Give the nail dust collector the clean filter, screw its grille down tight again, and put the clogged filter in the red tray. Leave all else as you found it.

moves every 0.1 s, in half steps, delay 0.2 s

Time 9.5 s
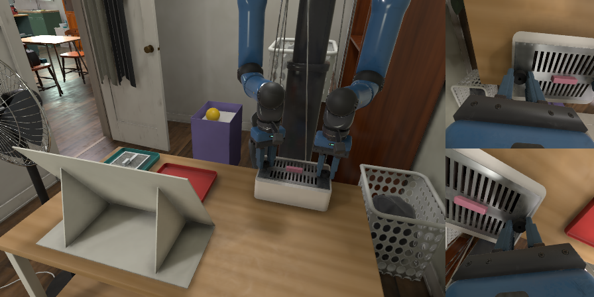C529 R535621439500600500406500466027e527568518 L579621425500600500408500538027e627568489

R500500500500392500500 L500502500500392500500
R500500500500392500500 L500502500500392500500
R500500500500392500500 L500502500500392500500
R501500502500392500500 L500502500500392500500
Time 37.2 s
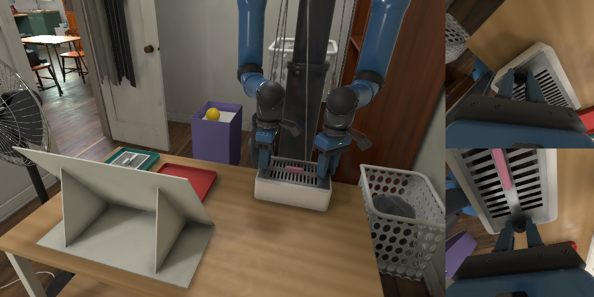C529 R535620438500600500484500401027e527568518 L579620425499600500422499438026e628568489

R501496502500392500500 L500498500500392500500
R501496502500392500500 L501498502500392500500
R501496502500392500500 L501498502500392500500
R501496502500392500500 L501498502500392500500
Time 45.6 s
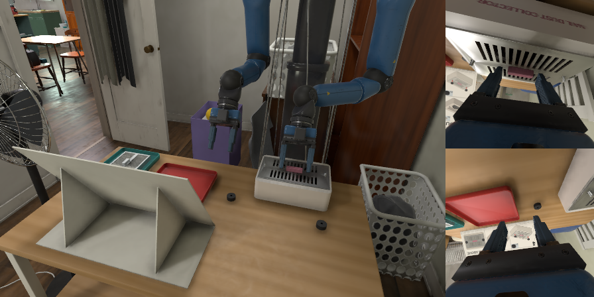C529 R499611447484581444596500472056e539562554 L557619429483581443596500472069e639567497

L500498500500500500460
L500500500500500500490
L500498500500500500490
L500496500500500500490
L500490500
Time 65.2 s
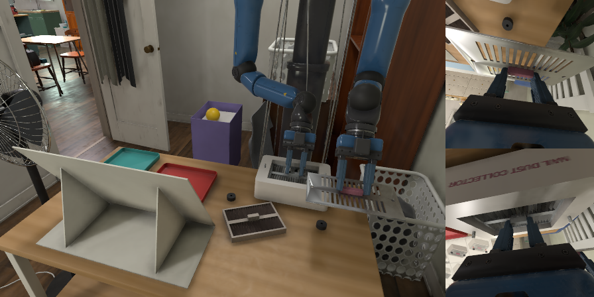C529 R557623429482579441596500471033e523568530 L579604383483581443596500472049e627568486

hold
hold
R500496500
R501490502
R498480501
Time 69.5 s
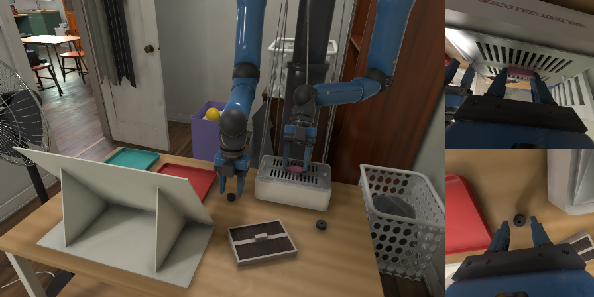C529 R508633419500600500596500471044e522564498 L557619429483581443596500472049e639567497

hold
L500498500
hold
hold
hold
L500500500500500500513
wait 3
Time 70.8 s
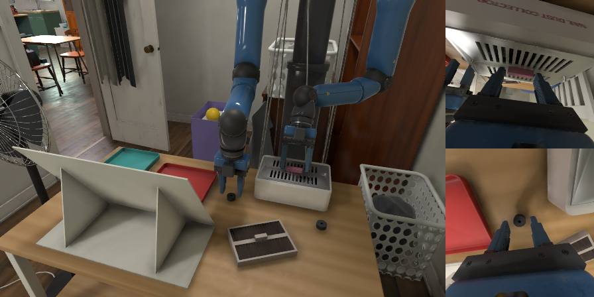C529 R508633419500600500596500471044e522564498 L557619429483581443596500472062e639567497

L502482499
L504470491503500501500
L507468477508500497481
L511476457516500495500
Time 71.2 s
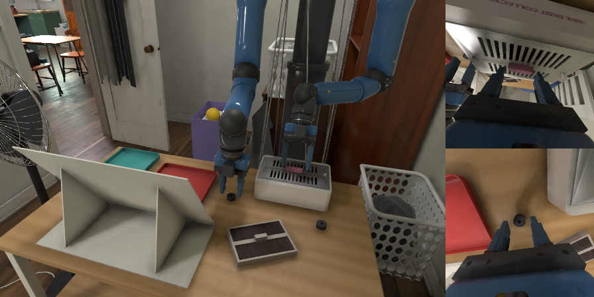C529 R508633419500600500596500471044e522564498 L557615428483581444596501472062e639567497

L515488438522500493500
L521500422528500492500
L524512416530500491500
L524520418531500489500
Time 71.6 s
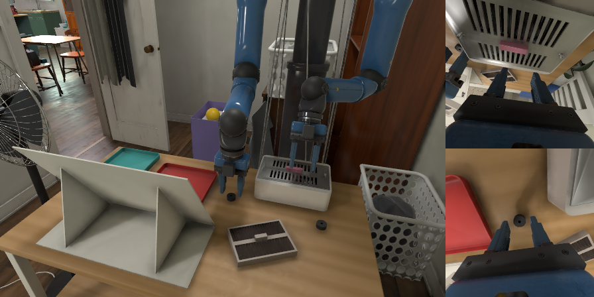C529 R508633420500600500596500471044e522564498 L561612416487590458596501471043e629568492

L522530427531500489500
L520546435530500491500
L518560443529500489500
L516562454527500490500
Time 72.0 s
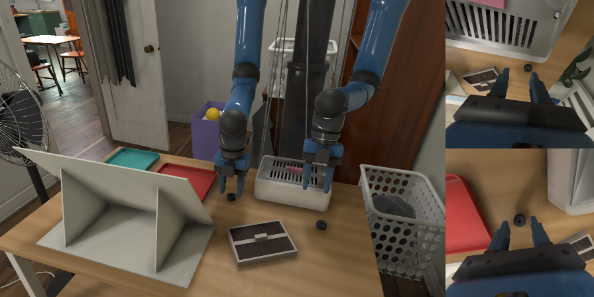C529 R508633419500600500596500471044e522564498 L566620399493598481596501471043e617565474

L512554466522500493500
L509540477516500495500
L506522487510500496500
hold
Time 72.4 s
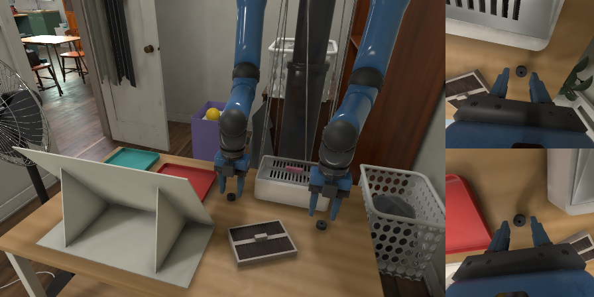C529 R508633419500600500596500471044e522564498 L568632391499600498596500471043e610559459

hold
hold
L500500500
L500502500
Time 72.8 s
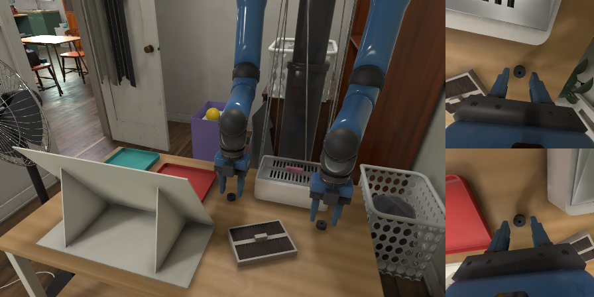C529 R508633420500600500596500471044e522564498 L569633390500600500596500471043e609558457

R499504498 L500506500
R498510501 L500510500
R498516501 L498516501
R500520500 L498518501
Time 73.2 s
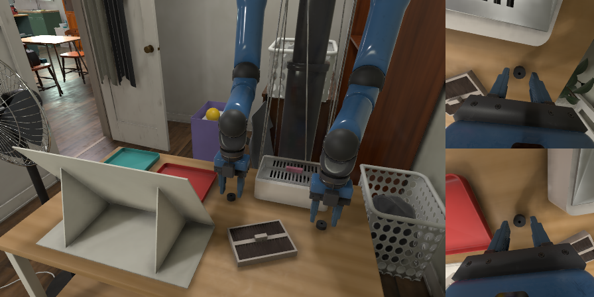C529 R508634419500600500596500471044e522564497 L569634390500600500596500471043e609558457

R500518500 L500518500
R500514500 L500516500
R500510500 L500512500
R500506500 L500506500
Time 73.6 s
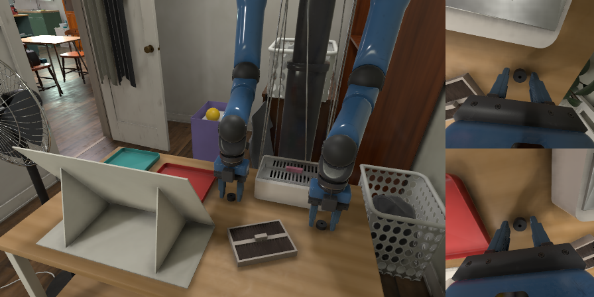C529 R508638419500600500596500471044e522564497 L569638390500600500596500471043e608557456

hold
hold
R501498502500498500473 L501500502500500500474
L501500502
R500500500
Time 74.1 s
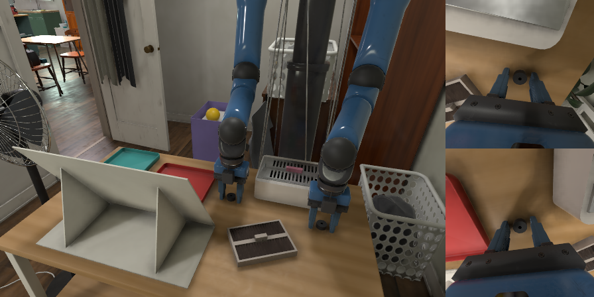C529 R508639419500600500596500471044e522564497 L569639390500600500596500471043e608557456

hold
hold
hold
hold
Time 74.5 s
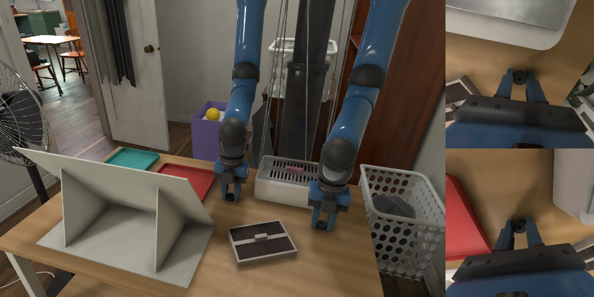C529 R508639420500600500596500472027e522564496 L569639390500600500596500471027e608557456

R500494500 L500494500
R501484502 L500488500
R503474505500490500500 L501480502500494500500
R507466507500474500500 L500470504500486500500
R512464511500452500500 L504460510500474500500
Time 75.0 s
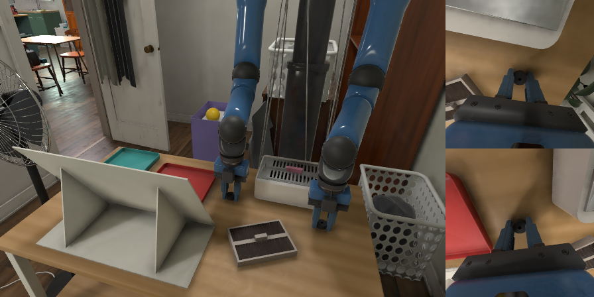C529 R508637420500600500596500473027e522564498 L569638390500600500596500472026e609558457

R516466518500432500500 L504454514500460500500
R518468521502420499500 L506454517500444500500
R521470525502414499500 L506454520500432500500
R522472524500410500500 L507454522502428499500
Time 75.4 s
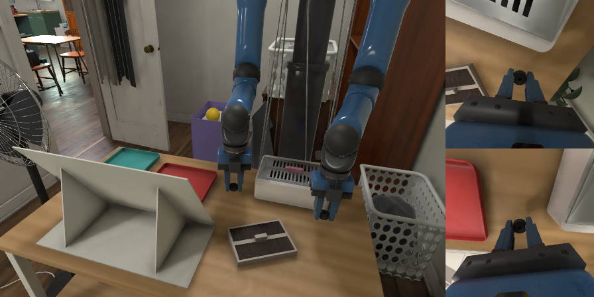C529 R511629423500600500599500514027e524565502 L569629392500600500600500497026e611560461

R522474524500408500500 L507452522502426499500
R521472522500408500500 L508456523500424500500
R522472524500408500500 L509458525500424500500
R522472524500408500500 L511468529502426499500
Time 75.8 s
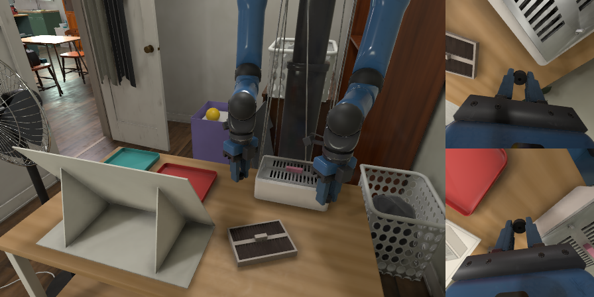C529 R515624427500600500573500568027e525566507 L571619396500600500590500544026e613562465

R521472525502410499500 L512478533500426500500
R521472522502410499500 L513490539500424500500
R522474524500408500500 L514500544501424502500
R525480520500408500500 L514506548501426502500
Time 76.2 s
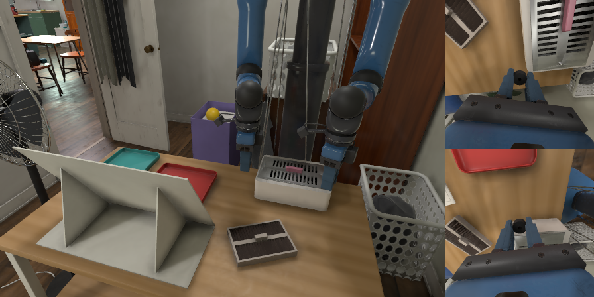C529 R520616433500600500503500600027e526567513 L573612404500600499545501589026e617565472

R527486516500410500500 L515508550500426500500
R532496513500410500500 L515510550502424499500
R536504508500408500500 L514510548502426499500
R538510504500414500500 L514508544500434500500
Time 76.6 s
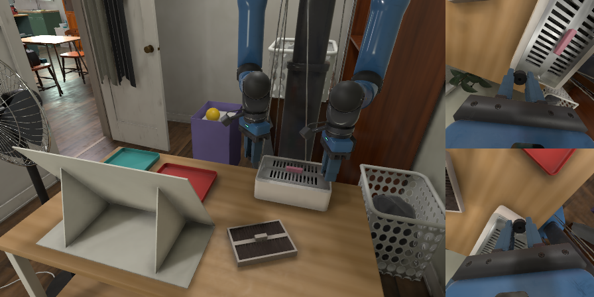C529 R526613437500600500438500578027e527568517 L576613415500600499488500599026e622567481

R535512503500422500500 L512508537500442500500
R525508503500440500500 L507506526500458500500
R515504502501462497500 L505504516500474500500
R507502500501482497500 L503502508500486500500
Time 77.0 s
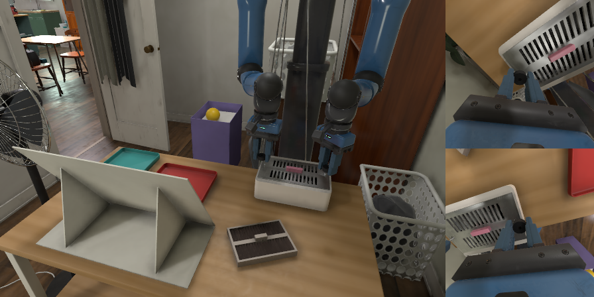C529 R534615439499600500404499526027e527568517 L579615424500600500444500583026e626568488

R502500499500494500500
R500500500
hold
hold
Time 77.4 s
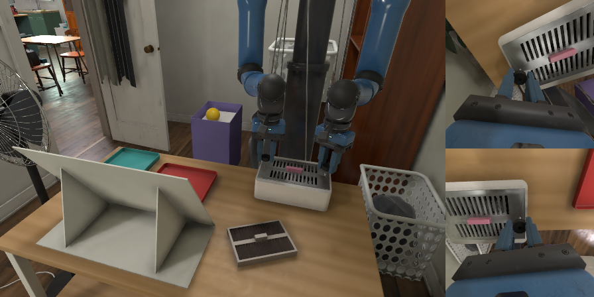C529 R535615439500600500401500514027e527568517 L580615425500600500436500577026e627568489

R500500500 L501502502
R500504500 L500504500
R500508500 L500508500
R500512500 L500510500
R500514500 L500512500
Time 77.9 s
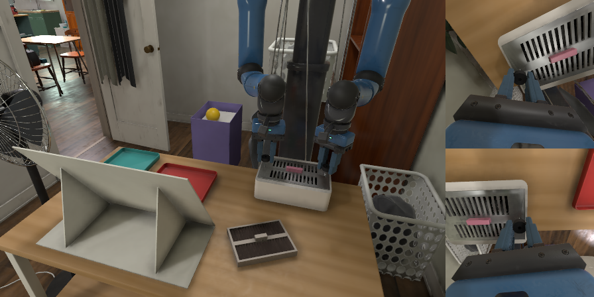C529 R535616439500600500401500514027e527568517 L580617425500600500437500577026e627568489

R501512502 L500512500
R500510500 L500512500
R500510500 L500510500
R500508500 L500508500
